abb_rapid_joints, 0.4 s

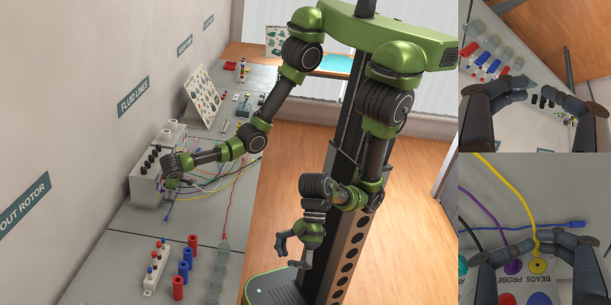R joints -4 22 65 -37 -105 -59, 583 -253 893, 8 -4 -100, 48 88 0, 2, tips 0 -8 125, 12 10 130, -12 12 130. L joints 15 -17 142 -30 -97 -95, 398 337 1088, 47 -6 -88, -16 97 -15, 17, tips 0 18 129, 12 -16 130, -12 -16 130. Torso joints 758. Base. Camera 865 930 1895, -35 -77 -53, -93 37 7
T_ROB_R: MoveAbsJ [-4.4,22.5,65.2,-36.7,-104.9,-59.4], vmax, fine, tool0;
T_ROB_R: g_MoveTo 1.7;
T_ROB_R: Set_thumb [0.0,-8.2,125.3];
T_ROB_R: Set_index [11.5,9.8,130.0];
T_ROB_R: Set_middle [-11.5,11.6,130.4];
T_ROB_L: MoveAbsJ [15.2,-16.7,141.8,-29.8,-96.7,-95.1], vmax, fine, tool0;
T_ROB_L: g_MoveTo 17.2;
T_ROB_L: Set_thumb [0.0,17.9,129.3];
T_ROB_L: Set_index [11.5,-16.5,130.1];
T_ROB_L: Set_middle [-11.5,-16.5,130.1];
Set_torso [758.4];
Set_base [0.0,0.0,0.0];

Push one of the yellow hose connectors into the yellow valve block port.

T_ROB_R: MoveAbsJ [-3.5,25.6,60.2,-36.6,-102.8,-59.0], vmax, fine, tool0;
T_ROB_R: g_MoveTo 0.0;
T_ROB_R: Set_thumb [0.0,9.8,111.2];
T_ROB_R: Set_index [11.5,-7.4,118.2];
T_ROB_R: Set_middle [-11.5,-6.6,119.0];
T_ROB_L: MoveAbsJ [15.2,-16.6,141.7,-29.8,-96.7,-95.1], vmax, fine, tool0;
T_ROB_L: g_MoveTo 17.6;
T_ROB_L: Set_thumb [0.0,17.9,129.1];
T_ROB_L: Set_index [11.5,-16.8,130.3];
T_ROB_L: Set_middle [-11.5,-16.8,130.3];
Set_base [0.1,0.0,0.0];
